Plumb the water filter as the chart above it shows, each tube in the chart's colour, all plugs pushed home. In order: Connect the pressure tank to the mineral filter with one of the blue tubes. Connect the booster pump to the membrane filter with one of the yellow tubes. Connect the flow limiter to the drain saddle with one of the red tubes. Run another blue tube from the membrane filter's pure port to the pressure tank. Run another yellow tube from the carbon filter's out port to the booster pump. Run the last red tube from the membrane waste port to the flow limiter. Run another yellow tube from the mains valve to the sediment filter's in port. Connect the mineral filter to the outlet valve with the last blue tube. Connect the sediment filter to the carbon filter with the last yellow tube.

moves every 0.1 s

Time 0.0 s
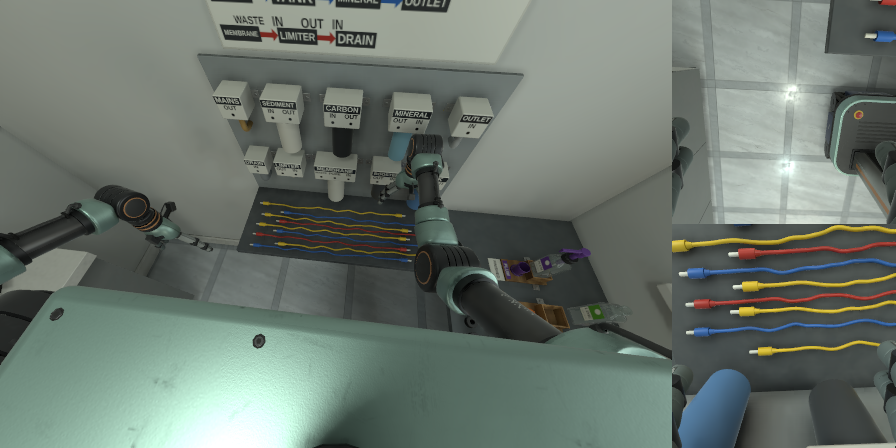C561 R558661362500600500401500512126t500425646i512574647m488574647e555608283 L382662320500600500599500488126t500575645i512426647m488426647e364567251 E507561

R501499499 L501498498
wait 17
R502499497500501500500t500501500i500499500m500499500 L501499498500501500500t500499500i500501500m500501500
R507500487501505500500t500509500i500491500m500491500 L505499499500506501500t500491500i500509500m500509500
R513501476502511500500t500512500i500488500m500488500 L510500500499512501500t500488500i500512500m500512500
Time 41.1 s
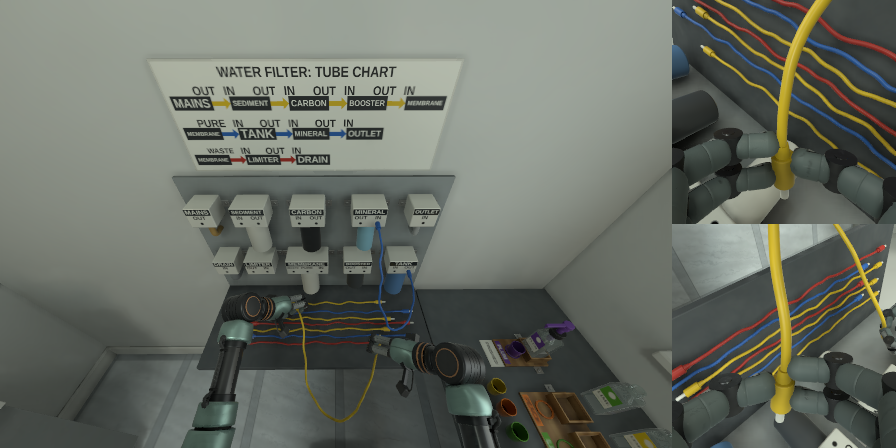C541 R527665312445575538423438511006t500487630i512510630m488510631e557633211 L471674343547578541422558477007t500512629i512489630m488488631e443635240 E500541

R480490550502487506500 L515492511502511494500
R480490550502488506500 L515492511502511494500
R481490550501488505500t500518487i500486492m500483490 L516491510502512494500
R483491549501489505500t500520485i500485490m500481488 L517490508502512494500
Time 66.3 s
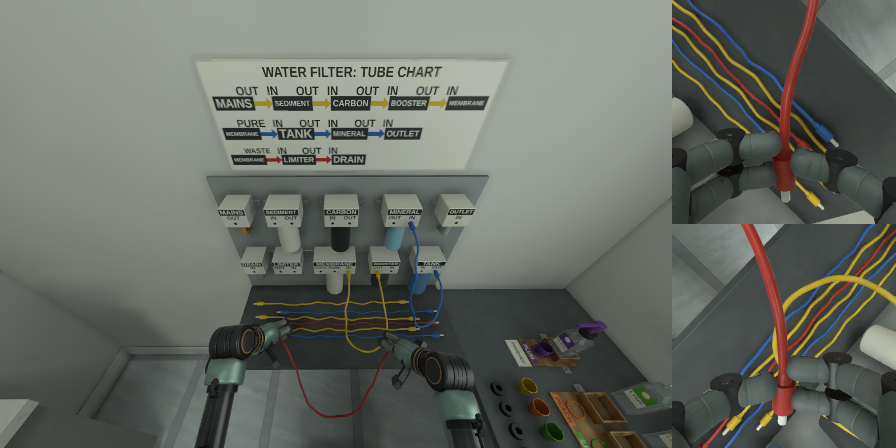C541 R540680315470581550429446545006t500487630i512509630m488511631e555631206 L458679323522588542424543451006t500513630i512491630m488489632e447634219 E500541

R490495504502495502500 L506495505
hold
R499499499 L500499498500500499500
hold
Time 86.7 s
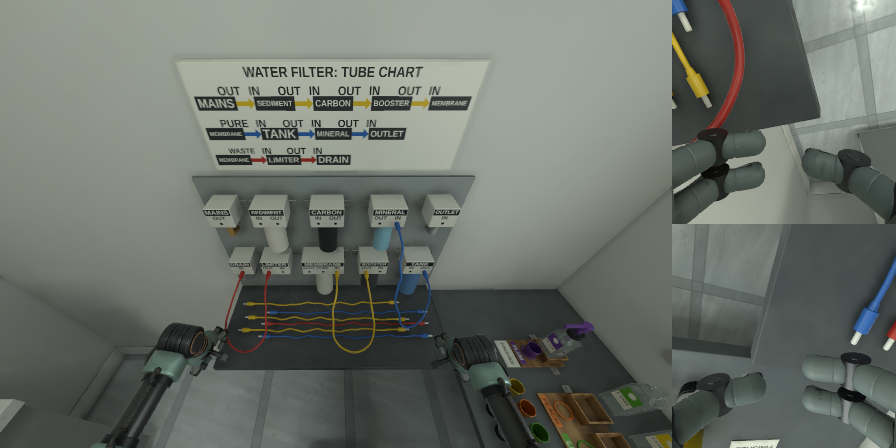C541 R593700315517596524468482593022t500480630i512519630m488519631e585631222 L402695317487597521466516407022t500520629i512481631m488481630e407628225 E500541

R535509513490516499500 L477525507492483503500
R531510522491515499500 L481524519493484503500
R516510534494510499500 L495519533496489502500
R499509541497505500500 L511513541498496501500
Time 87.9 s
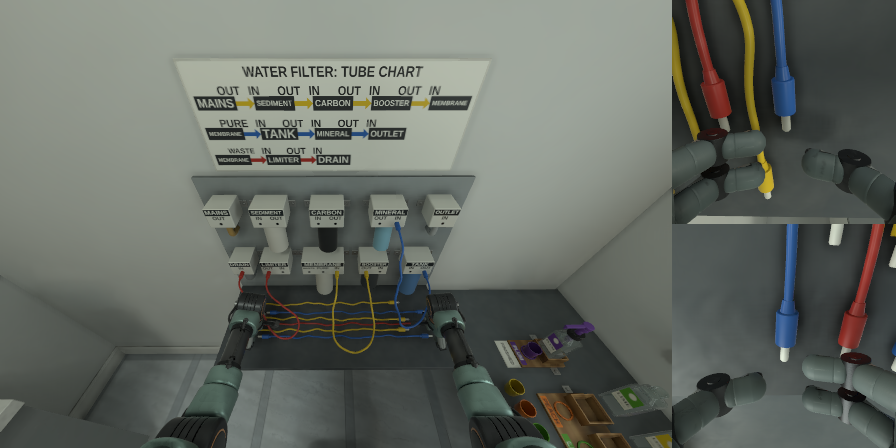C541 R588709336521598507490495599022t500480630i512519630m488519631e571631255 L429709337480598507488504401022t500520629i512481631m488481630e440632255 E500541

L513499499
R498499499
hold
hold
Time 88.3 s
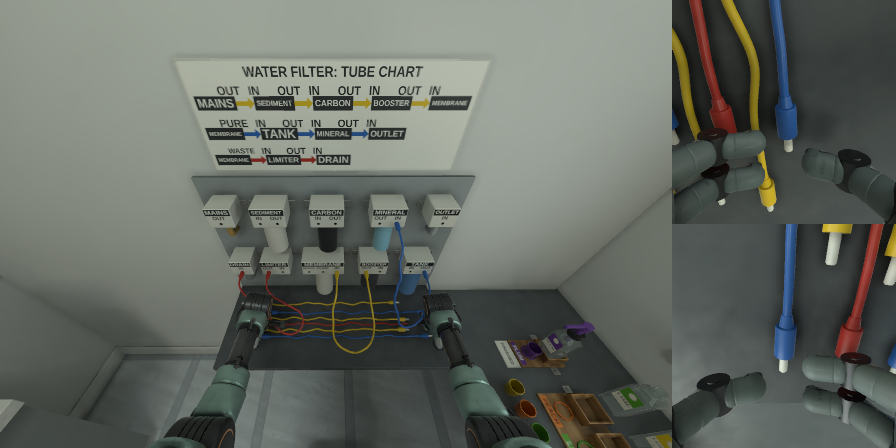C541 R587709336521598507490495599022t500480630i512519630m488519631e570632255 L432709337480598507488505401022t500520629i512481631m488481630e443632255 E500541

R500499499
R498500499 L502502499500499501500
R495502499 L507506498
R492504500 L511508498501499500500
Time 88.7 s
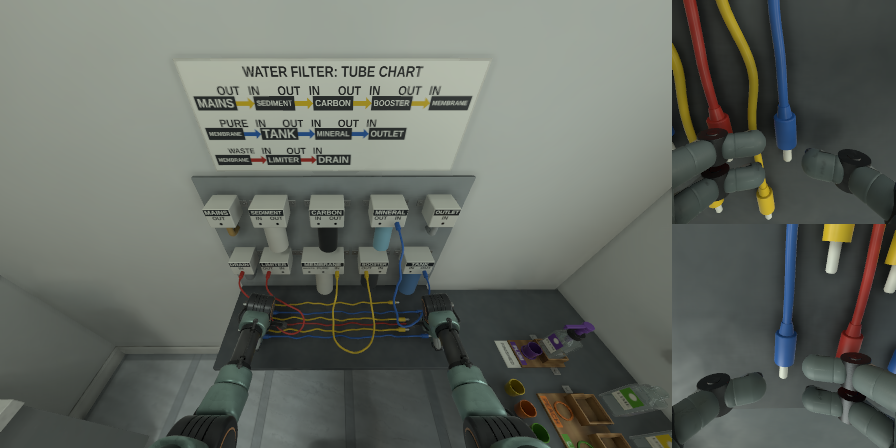C541 R585710336521598507490495599022t500480630i512519630m488519631e569632255 L434711337479598507489504401022t500520629i512481631m488481630e444632256 E500541

R492505501 L512508499
R493505500 L509507498
R493505499 L506505495500500501500
R493504498 L503503492
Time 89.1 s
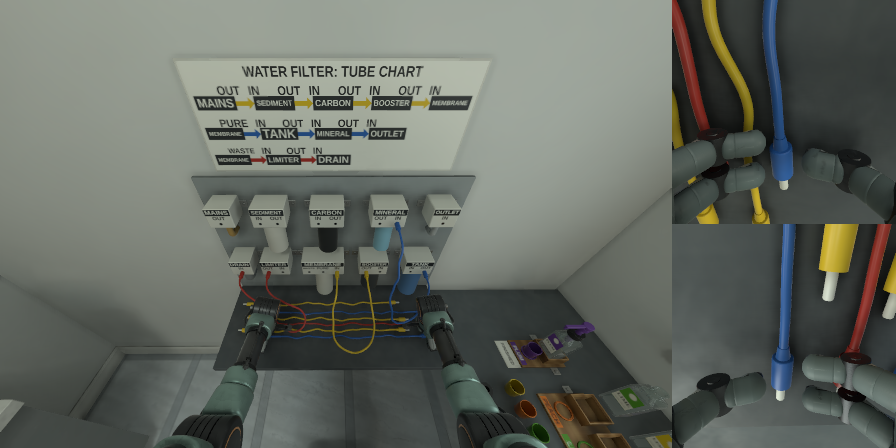C541 R582712336521598507490495599022t500480630i512519630m488519631e567631256 L437714335480598507489505401022t500520629i512481631m488481630e446632256 E500541

R495504497 L501502491
R497504496 L500502491
R498504496 L501502491
R499503496 L501501492
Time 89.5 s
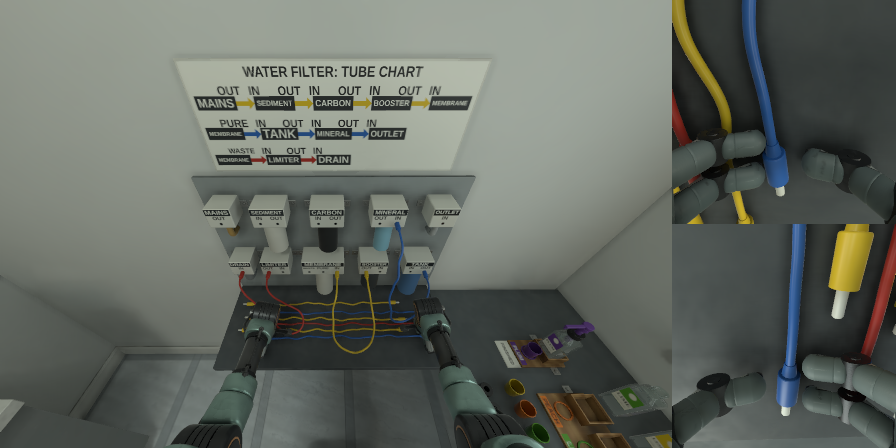C541 R581714336521598507490495599022t500480630i512519630m488519631e565632256 L438715333480598507490505401022t500520629i512481631m488481630e447633253 E500541

R500502497 L501500491i500501500
R500502498 L501501492
R500501499 L500502495
R500501499 L500503497
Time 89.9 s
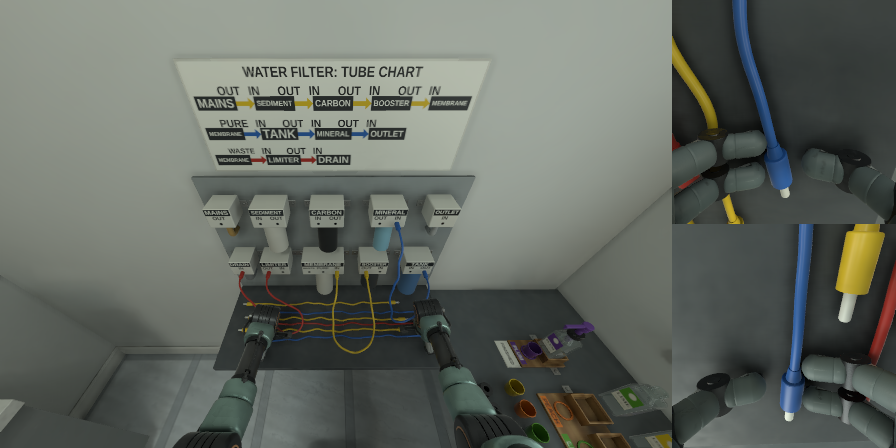C541 R581715335521598507490495599022t500480630i512519630m488519631e565632256 L438715331480598507490505401022t500520629i512481630m488481630e447633251 E500541

hold
Ri500500501
Rt500503500i500497501m500496500 Lt500497500i500503501m500503500
Rt500504500i500496501m500495500 Lt500495500i500504501m500505500
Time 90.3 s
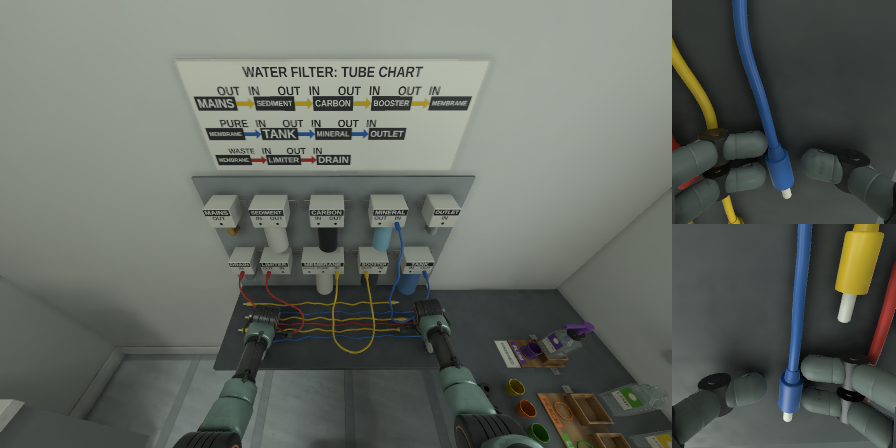C541 R581715335521598507490495599019t500481630i512518630m488517631e565632256 L438715331480598507490505401019t500518629i512483630m488482630e447633251 E500541

Rt500504500i500496501m500495500 Li500504501
Rt500504500i500496501m500495500 Lt500497500i500504501m500505500
Rt500503500i500496501m500495500 Lt500497500i500504501m500505500
Rt500503500i500496501m500495500 Lm500505500
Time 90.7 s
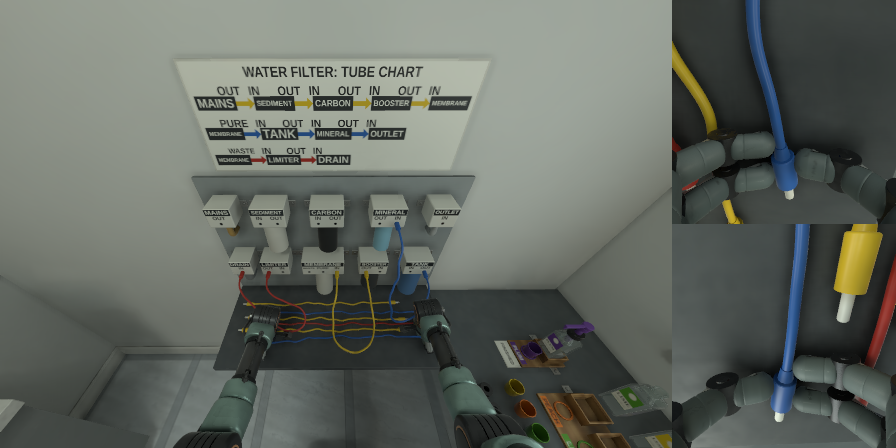C541 R581715336521598507490495599010t500485630i512513630m488512631e565632256 L438715331480598507489505401011t500515629i512487629m488487631e447633251 E500541

R500500498499500499500t500498500i500496501m500500499 Lt500502500i500501501m500501500
Rt500507495i500495498m500493496 Lt500493496i500505498m500506497
Rt500516489i500488493m500486491 Lt500485490i500512494m500513492
Rt500523483i500483489m500481488 Lt500478484i500517490m500518488
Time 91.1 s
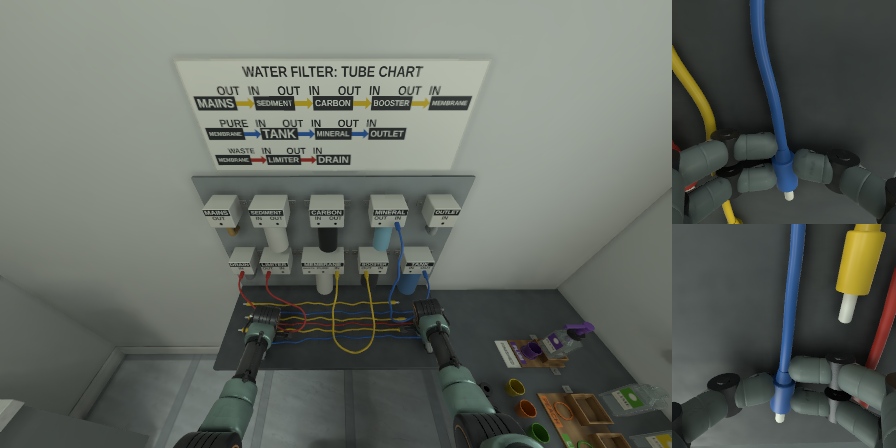C541 R581715335521597506490496599007t500487629i512510629m488511630e565632256 L438715331479598507489505401007t500513628i512489628m488489630e447633251 E500541

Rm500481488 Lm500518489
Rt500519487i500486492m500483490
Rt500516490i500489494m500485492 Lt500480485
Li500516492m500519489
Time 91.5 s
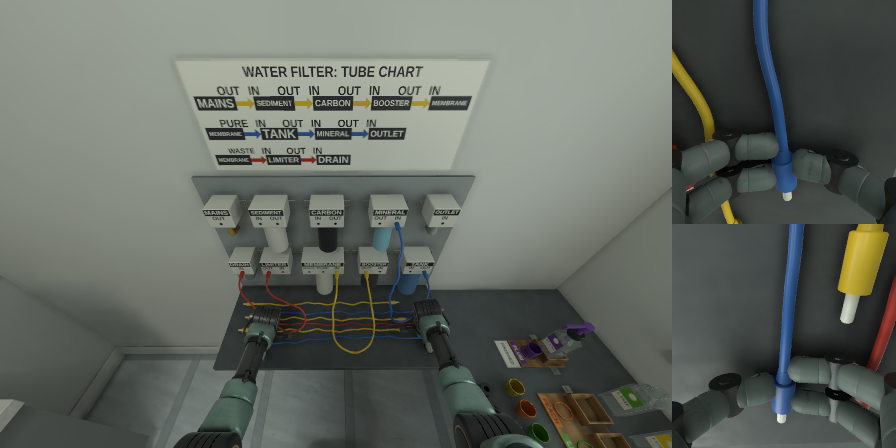C541 R581715335521597506490496599006t500487629i512510629m488511630e565632256 L438716330479598507489505401006t500512628i512489628m488489630e447633251 E500541

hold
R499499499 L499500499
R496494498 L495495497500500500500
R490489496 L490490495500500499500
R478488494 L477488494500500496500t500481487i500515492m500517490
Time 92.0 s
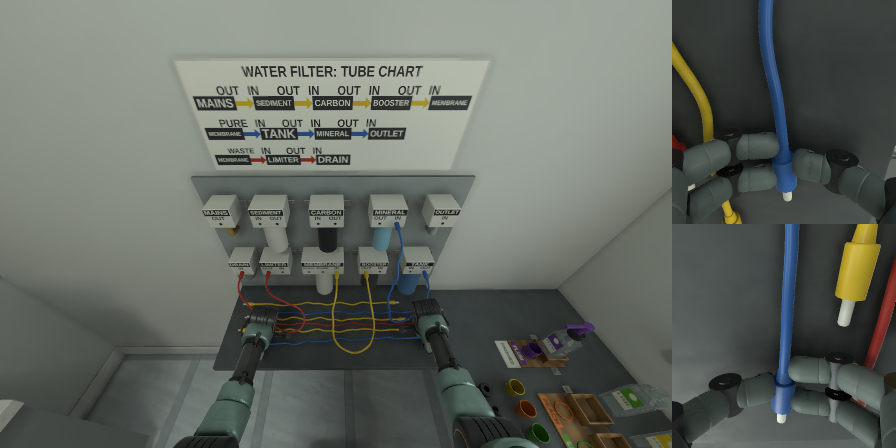C541 R579713334521597506490496599006t500487629i512510629m488511630e564632254 L436714329480598507489505401006t500513628i512490629m488489630e445634248 E500541

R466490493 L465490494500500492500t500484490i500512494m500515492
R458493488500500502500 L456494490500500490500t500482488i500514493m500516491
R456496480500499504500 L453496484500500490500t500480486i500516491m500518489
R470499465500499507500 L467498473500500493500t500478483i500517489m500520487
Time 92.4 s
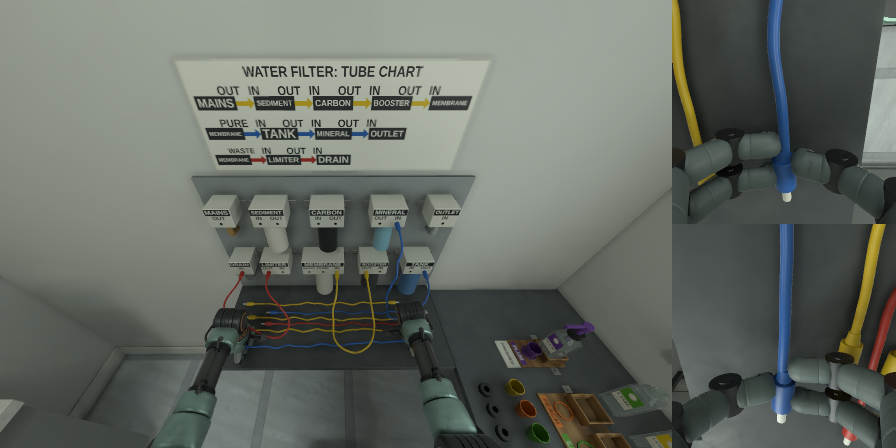C541 R563711329518598507489495599006t500487629i512510629m488511630e554634248 L420711325493599507490506401006t500512629i512490630m488489631e428634243 E500541

R486499452500500510500 L484498463500500496500t500480485i500515491m500519489
R499499445500500510500t500518487i500486492m500483490 L497497455t500482488i500513493m500517491
R503497445501500508500t500520486i500485491m500481489 L501495453t500484489i500512493m500516492
R503485452502497505500t500522484i500483490m500480488 L501484457502503500500
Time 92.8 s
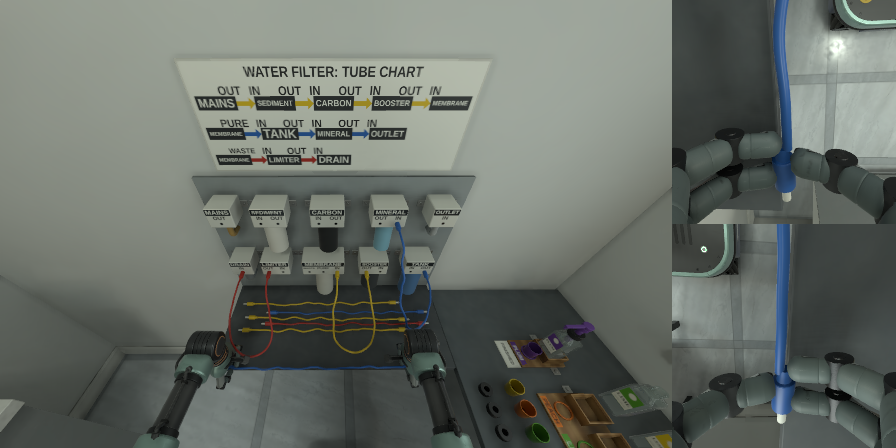C541 R558710308506600507490493599006t500487629i512510629m488511631e555635226 L416710308496600507490507401006t500512629i512490630m488489631e419633226 E500541

R501469464503493502500 L499470466504507500500t500481487i500514492m500518490
R502458479503489500500m500479487 L502459479505511500500t500479485i500516490m500519488
R506453492503486499500t500522483 L507454493506513500500t500478482i500518488m500521486
R513457501501483499500 L516457504507515500500
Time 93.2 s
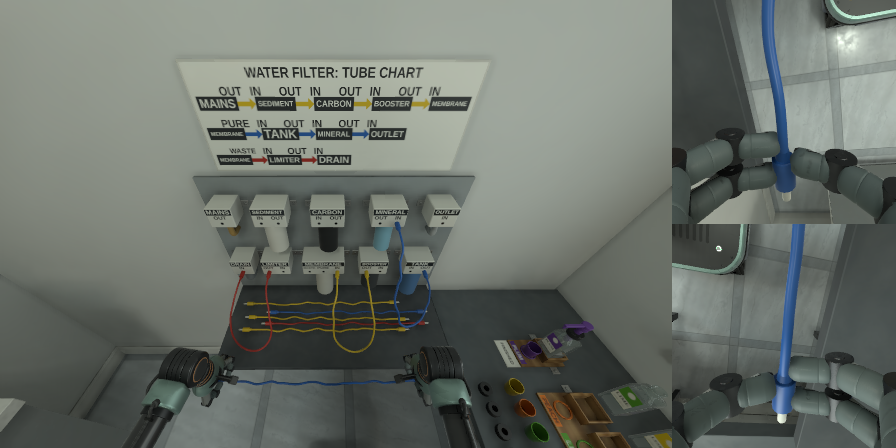C541 R560694298503599513475488596006t500487629i512510630m488511631e558633212 L418694299498599516476515404006t500512630i512491630m488489631e410626212 E500541

R518466505499482498500 L525466511508515499500t500478482
R523474509497481497500 L532475514508515499500t500478483i500517489m500520487
R524480510496482497500t500520486i500484491m500481489 L534481516508515499500t500481487i500514492m500518490
R524483510496482496500t500517489i500487493m500484491 L535484517508514499500t500483488i500512493m500516491
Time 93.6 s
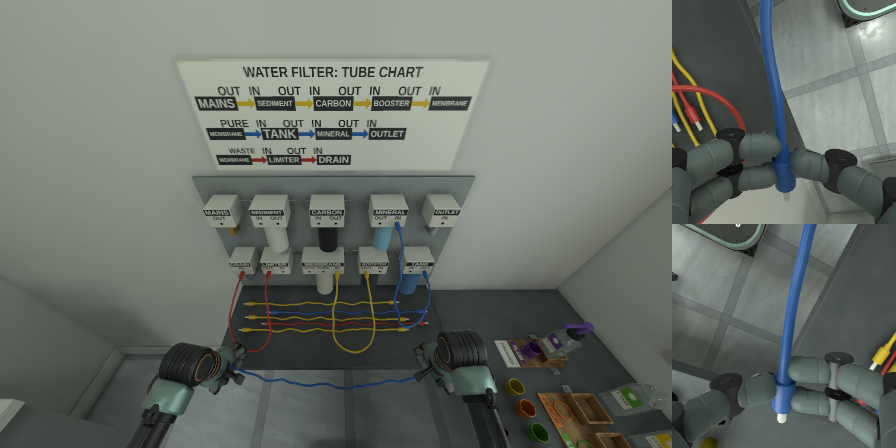C541 R568682301503599511450492586006t500487629i512510630m488511631e570633216 L429683304504596527456526414006t500512630i512491630m488489631e416628210 E500541

R524483510497482496500 L534486517509514498500
R525482511497482496500 L534487517509515497500i500513492
R526480512497482495500 L534486517509515497500
R526479513498482495500 L534485517508515497500
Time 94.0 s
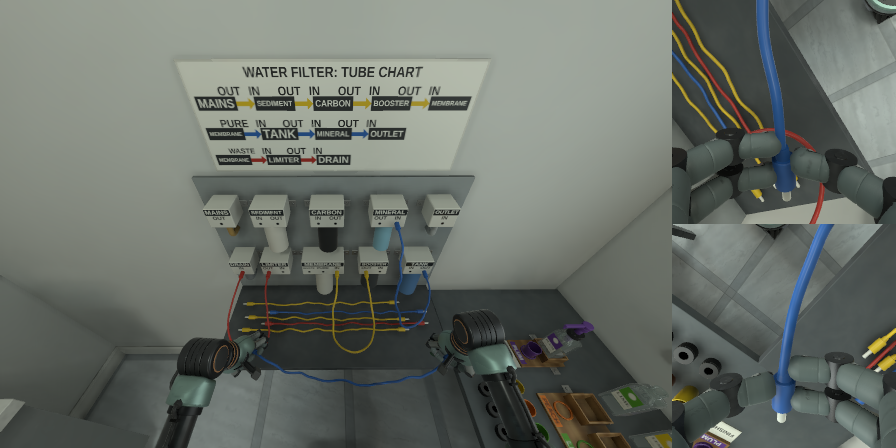C541 R579674306508599508428500570006t500487630i512510630m488511631e584632224 L444677312514592537440537430006t500512630i512490630m488489631e432632211 E500541

R527478514498482495500 L534485516508515496500
R528477514499481495500 L534485517508516495500
R526476515499482496500 L532485516508516495500
R522476517500482495500 L531484517507516494500
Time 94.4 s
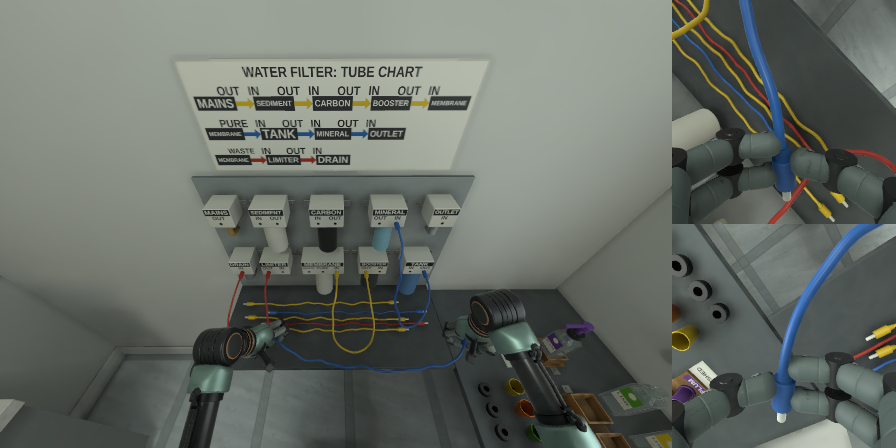C541 R590665312512599508412507548006t500487630i512510630m488511631e598626232 L459671320528586543428549450006t500512630i512490630m488489631e443634216 E500541

R516480519500482495500 L529485517507516494500
R506485521500482494500 L527485518506515494500
R497489523500482494500 L525484518506515493500
R487494526500482493500 L523484519505515493500
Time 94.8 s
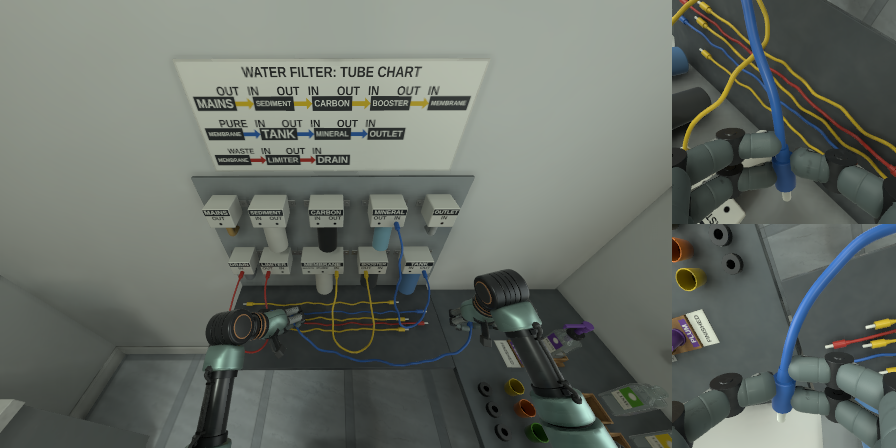C541 R594658322517598512404514522006t500487630i512510630m488511631e596626240 L472664328546578542424559472006t500512630i512490630m488489631e447635225 E500541

R479499529500483492500 L521484519505515493500
R473502533500484492500t500518487i500486492m500483490 L521484521505515492500
R471503537501484492500 L521486521504516492500
R476503541501487493500t500520486i500484491m500481489 L520493520504516492500
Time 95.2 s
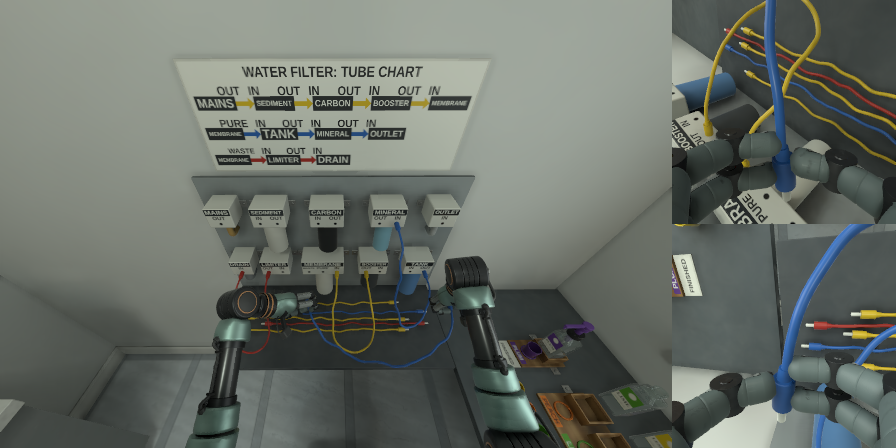C541 R585659336524595517403525499006t500487630i512510630m488511631e573632252 L482658336562570534427568493006t500512630i512491630m488489631e447635239 E500541

R481502544501490495500t500518488i500486492m500483490 L519498520504516492500
R482501543501494500500 L516504526503515492500
R479500538501498506500t500520485i500485490m500481488 L513507534502512493500
R477504525501500509500t500522483i500483489m500479487 L507510536501506496500t500482487i500514492m500517490
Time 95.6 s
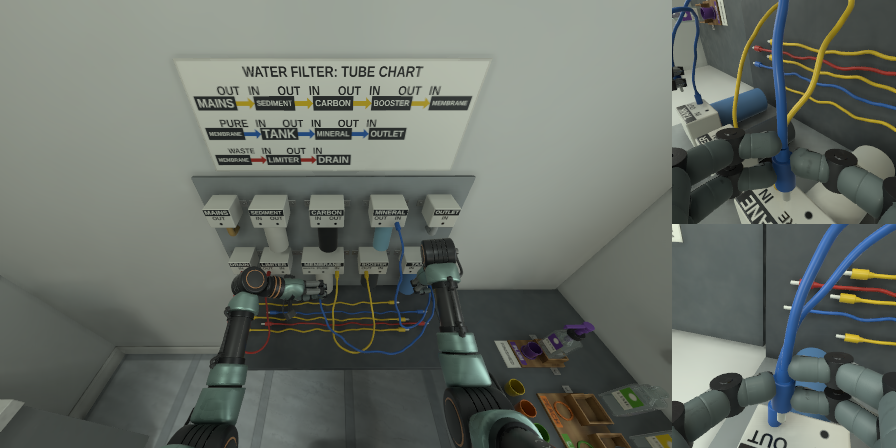C541 R576660355523595520404525489006t500487630i512510630m488511631e562628267 L490659348576561522436576512006t500512630i512491630m488489631e445632255 E500541

R476510512501500509500t500520485i500485490m500481488 L502512533501502499500t500480485i500515490m500519488
R482515502501500506500 L499516521t500478483i500517489m500521487
R491516499501500503500t500517488i500487492m500484490 L499517510t500477482i500518488m500521486
R498511498 L500511502t500478483i500517489m500521487
